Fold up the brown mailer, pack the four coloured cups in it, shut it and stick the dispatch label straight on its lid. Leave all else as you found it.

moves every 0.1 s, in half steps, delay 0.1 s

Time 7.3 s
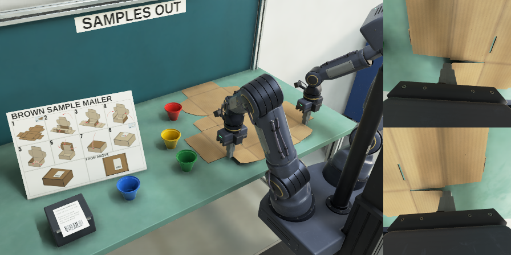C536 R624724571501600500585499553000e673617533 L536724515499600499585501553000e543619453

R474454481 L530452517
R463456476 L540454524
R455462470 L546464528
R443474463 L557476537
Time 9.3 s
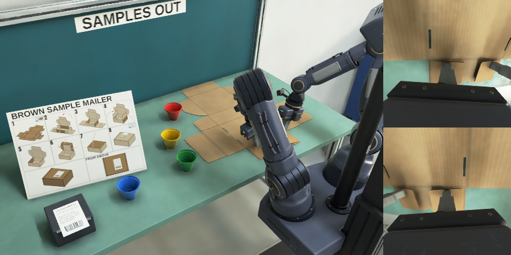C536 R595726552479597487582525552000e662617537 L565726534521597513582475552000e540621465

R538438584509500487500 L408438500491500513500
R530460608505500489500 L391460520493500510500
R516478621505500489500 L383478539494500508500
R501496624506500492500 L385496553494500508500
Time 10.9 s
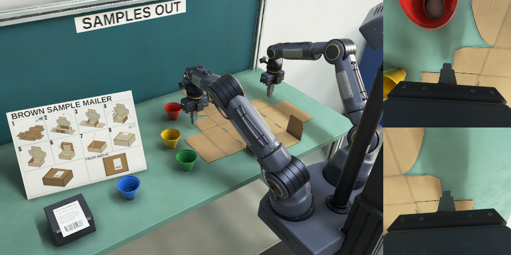C536 R594721623500600500584500554000e638636564 L502721565500600500585500553000e524640493

hold
L503498500
hold
L503496500
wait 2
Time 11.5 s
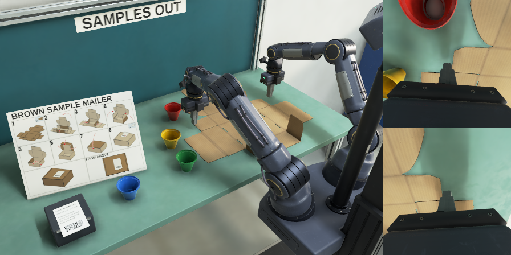C536 R594722623500600500584500554000e638636564 L502721565500600500585500553000e524640493

hold
R502516497 L503520500
R502534497 L503540500
R501540498 L503544500
R500530497 L501530498
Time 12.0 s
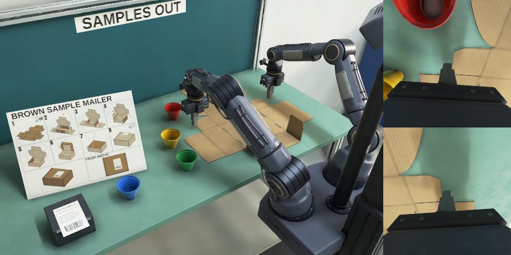C536 R594724623500600500584500554000e638637564 L502724565500600500585500553000e523641494

R498514496 L504514498
R496504495 L507504500
R493502493 L512504504
R489502492 L515504506
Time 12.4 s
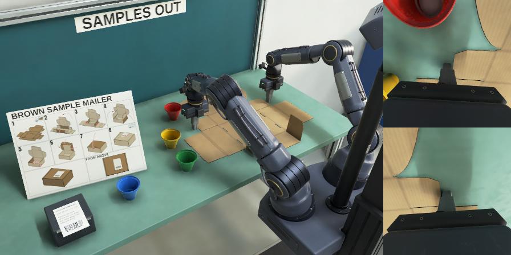C536 R594729623500600500584500554000e637638565 L502729565499600500585500553000e523642495

R492502494 L515504506
hold
R498502496500500500500
hold
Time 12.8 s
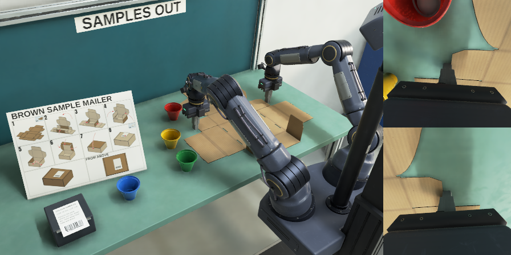C536 R593729622500600500584500554000e636638565 L503729566499600500585501553000e523642495

R498500496
R498496496 L508498503
R498488496 L509490504
R498478496 L509480504
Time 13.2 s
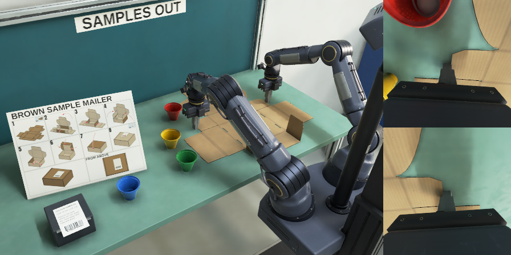C536 R593729622501600500585499553000e636638565 L503729566499600500585501553000e524642495

R495470494 L510472503
R491464491 L514464505
R487458491 L517458507
R481452486 L523452512
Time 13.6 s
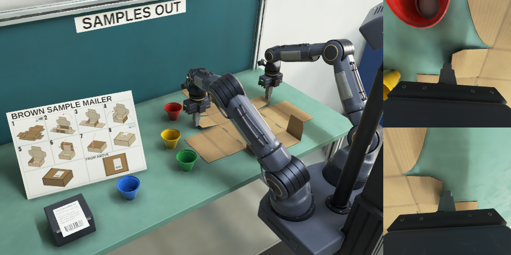C536 R592723622501600501585499553000e637636563 L504723566499600499584501554000e525640495

R472452480 L530452517
R462454475 L540454524
R454462469 L550460529
R441474462 L562474537
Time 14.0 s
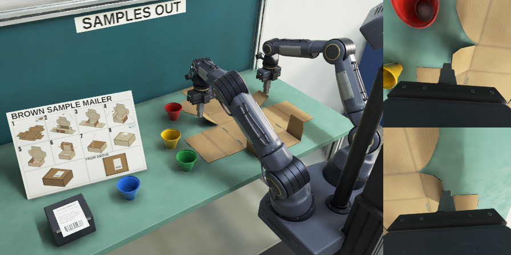C536 R587713618501600501585499553000e636634561 L509713569499600499584501554000e528638495

R435492457 L568492542e514510528
R436500459496500505500 L567502541504500495500
R440504457496500509500 L566506538506500492500
R445518460492500514500 L561518535509500487500
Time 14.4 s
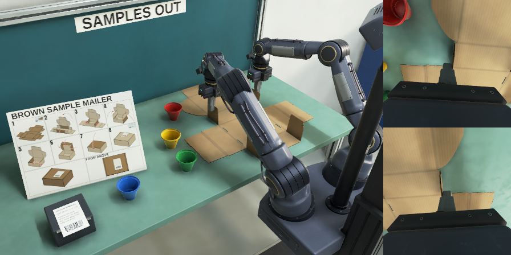C536 R574711610499600499584502553000e631635558 L522712578501600501584498554000e531639500

R453532466489500519500 L550530529511500481500
R465540477486500519500 L536540521512500479500
R474546481489500519500 L528546516514500481500
R485544489490500517500 L517544510512500484500
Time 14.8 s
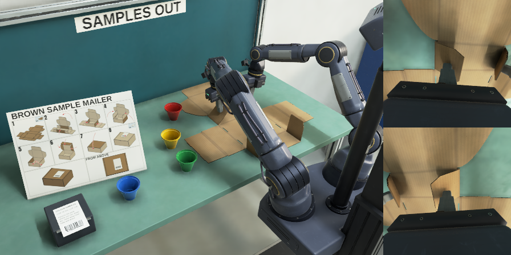C536 R565718604486599491583516553000e629637560 L532719584514599508583484553000e530641503

R493538493492500514500 L511538505509500487500
R496530495494500508500 L508530503506500492500
R496522495498500503500 L506524499
R498512496 L504512501
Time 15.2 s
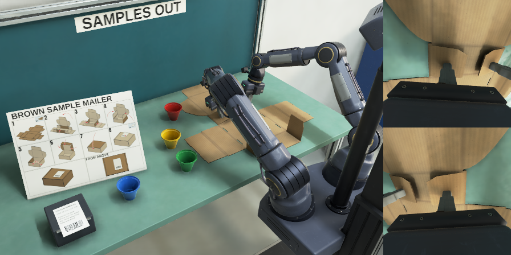C536 R563726603478597486582526552000e631639563 L534726585522597514582474552000e526644502

R501500498 L501500498499502502500
R509478501505500494500 L493468493493510510500
R519454504508500486500 L483432485490522520500
R540434502513500482500 L482426484495542521500
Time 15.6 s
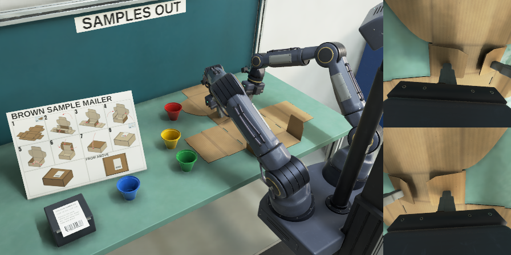C536 R564724603481597488582522552000e631639563 L533723584518598510585479548000e527644503

R558434498513500482500 L487450488499560514500
R572444483511500481500 L487466491500572510500
R573458464510500483540 L487468491501576508500
R553484437508500486540 L489468492501574508500
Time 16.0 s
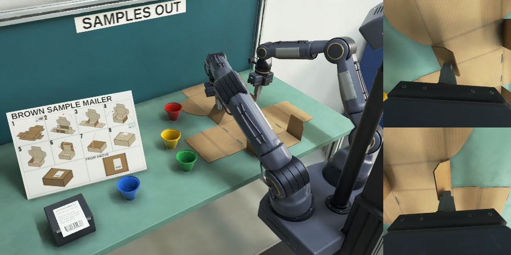C536 R576712602494600496584507553000e635631555 L529712582511599504599489507000e529642502

R533504417505500489540 L489468492501574508500
R515520407502500494540 L490470490501574508500
R505528408501500498540 L490470490501574508540
R501530410500500500540 L487470493501572508540e492504497
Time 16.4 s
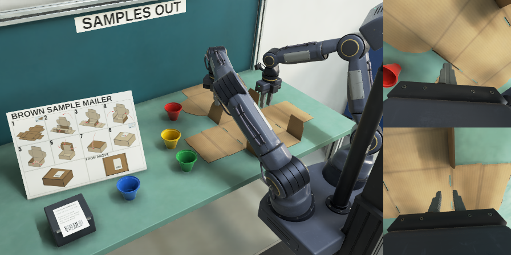C536 R582713585500600500585500553035e641623546 L527706580506600500589495455000e529642502

R499528413500500500540 L485472494501570508540e491506499
R500524426500500500540 L486486495503560507540
R501518444500500500540 L490500497501544506540
R502510470 L494504498500526503540
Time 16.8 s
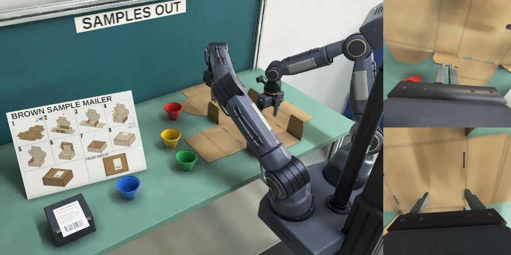C536 R581719569500600501585500553092e642620540 L524702580501600500560500420014e527643501

R501502488 L498502499500510500540
L501498498500500500540
L503498500502500501540
L501498498502500501540
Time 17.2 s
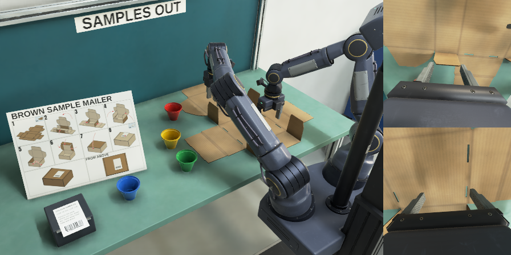C536 R581720566500600500585500553110e643620539 L523703580500600500553500415072e527643501

L501498498500500500531
hold
hold
hold
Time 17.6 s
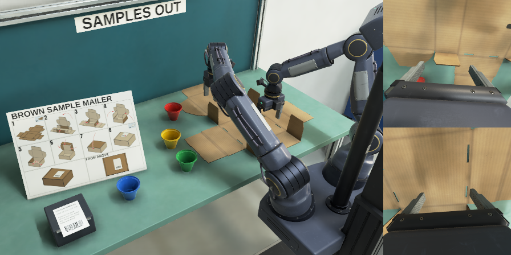C536 R581720566500600500585500553110e643620539 L523703580500600500553500415110e527643501

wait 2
R503520500 L502542497
R503540500 L506580495
R503546500 L506580492
R501536498 L506548492
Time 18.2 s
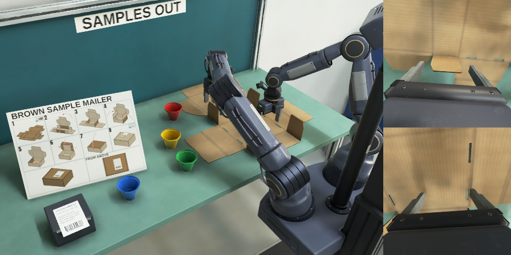C536 R581725566500600500585500553110e641621540 L524713579500600500553500415110e525644501

R502526497500500500500 L508520489
R501520498 L509504487
L507492490
L507486490
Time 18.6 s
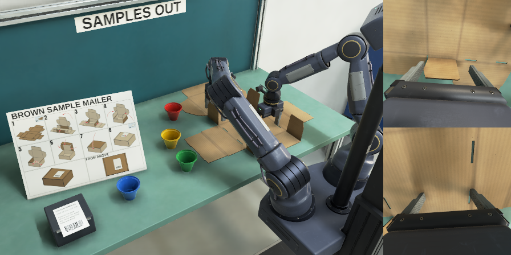C536 R581728566500600501585500553110e638622541 L525717577500600500553500415110e524645500

L509476484
L514466478
L522458466
L529456457
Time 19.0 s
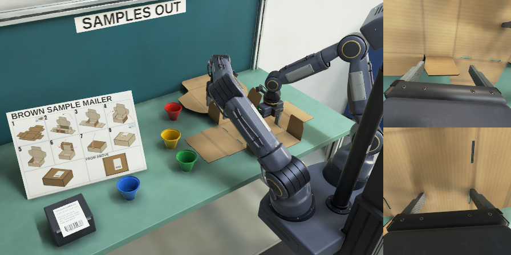C536 R581728566500600500585500553110e638622541 L527712574500600501553501415110e525642497

L536462444
L539472439
R501520498 L541482436
L541492436
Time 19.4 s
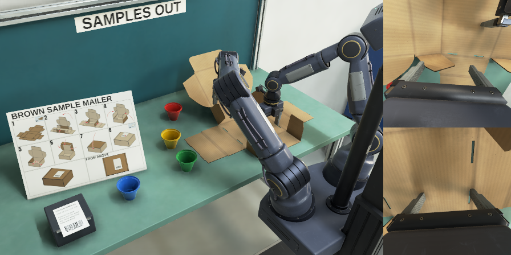C536 R581728566500600500585500553110e638622541 L533704564499600502553502415110e527634487

L540502438
L538510441e506484458
L531516451
L525518459
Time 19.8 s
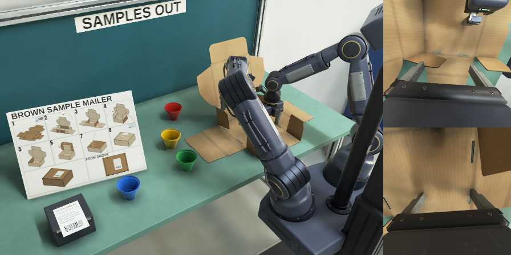C536 R581728566500600500585500553110e638622541 L541705552500600501553501415110e530629477

L520518470
R501518498 L516516477
R503506500 L509510487
R508492503
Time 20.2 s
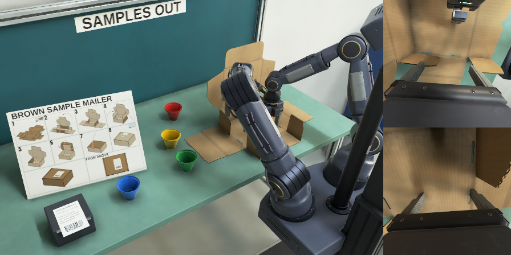C536 R581728566500600500585500553110e638622541 L544708546500600501553501415110e531627472

R524486525
R535486547
R516492563503500502500
R485496565508500506500
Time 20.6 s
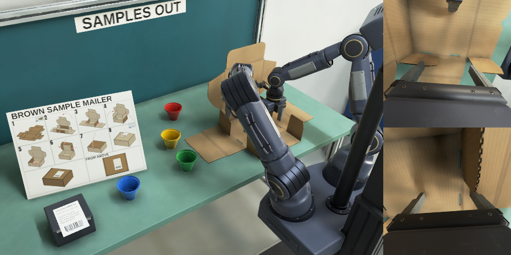C536 R586726573500600500585500553110e642622542 L544709546500600501553501415110e531627472

R464500563511500505500
R461504553511500505500
R475512531506500505500
R492518511 L501500498
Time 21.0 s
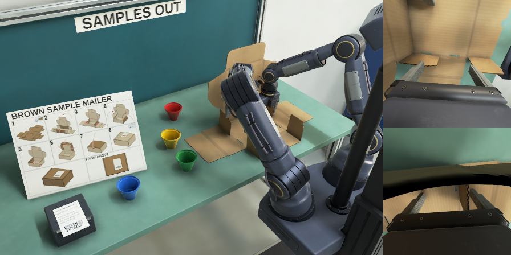C536 R579727585496600507585500553110e637625546 L544709546500600501553501415110e531627472

R500518500 L499490502
R501518498 L498476503
R501520498 L511458485
L528448458
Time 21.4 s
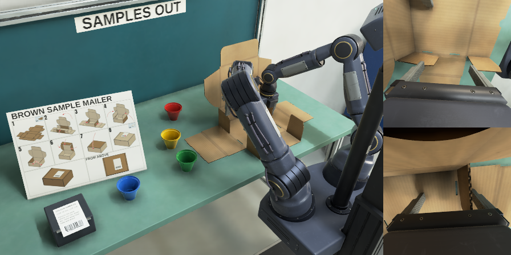C536 R579728586495600507585500553110e636626547 L544705546500600500553500415110e531626472

L547458428
L559484412
L560514407
L549542422
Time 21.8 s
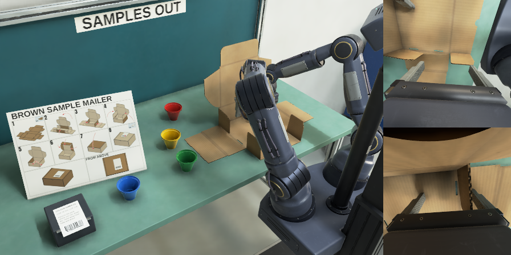C536 R579728586495600507585500553110e636626547 L554699531500600501553501415110e539621458

L531562454
L512566484
L503544500
hold
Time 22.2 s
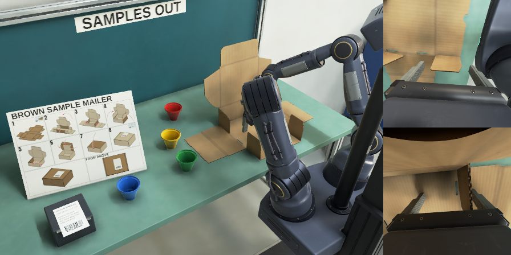C536 R579728586495600507585500553110e636626547 L559711522500600500553500415110e543620453

hold
hold
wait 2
L497500500
hold
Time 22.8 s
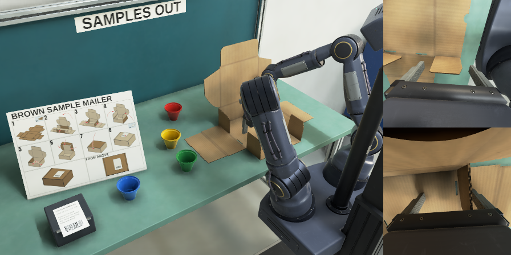C536 R579728586495600507585500553110e636626547 L560712522500600500553500415110e542620454

L499500502
hold
hold
L499524504
L496544509
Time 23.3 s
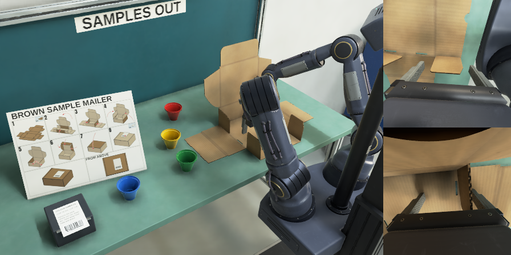C536 R579728586495600507585500553110e636626547 L559712523500600500553500415110e542620454

L493536513
L492510514
L495494511
L495486511
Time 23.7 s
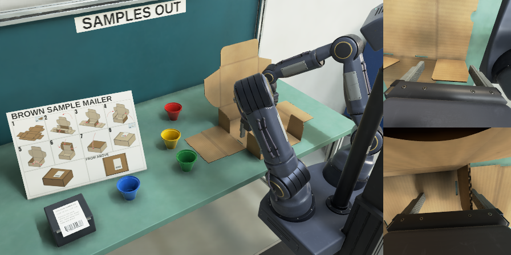C536 R579728586495600507585500553110e636626547 L558718525500600500553500415110e538621460

L493476513
L489468519
L480460530
L473456540
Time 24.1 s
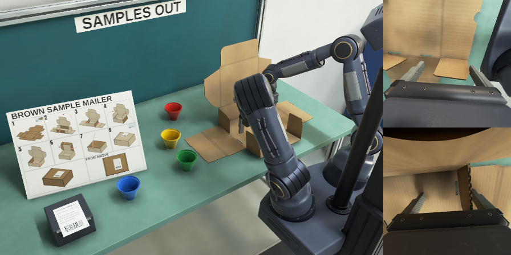C536 R579728586495600507585500553110e636626547 L556714527500600500553500415110e538621459

L468462551
R502520497 L462468559
L461480563
L461490561
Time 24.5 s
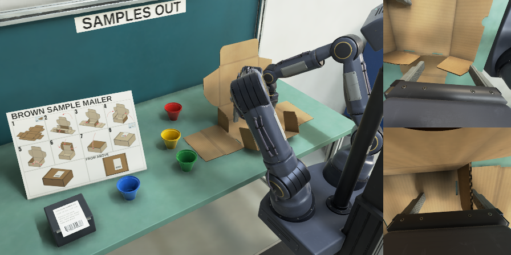C536 R578728586495600508585500552110e636626547 L551706536501600499553499415110e536623464

L463502557
L467510553
L473516544e479522536
L477518538
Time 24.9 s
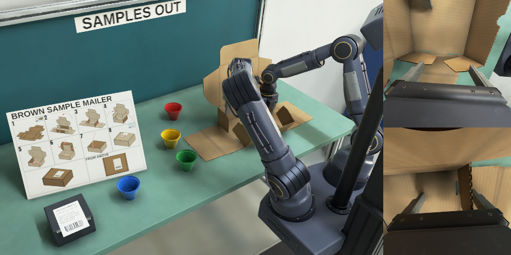C536 R578728586495600508585500552110e636626547 L543704548501600499553498415110e532627474

L486518522
L495516506503500502462
L504516495
L507520490
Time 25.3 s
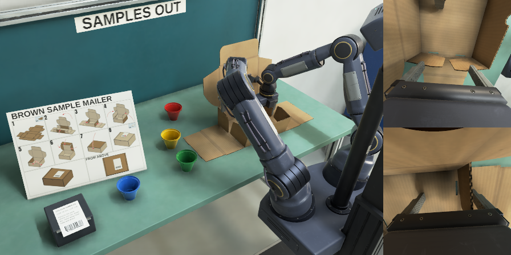C536 R578728586495600508585500552110e636626547 L540706553501600499553499415109e529630478

L507522490
L504522491
hold
R502512497
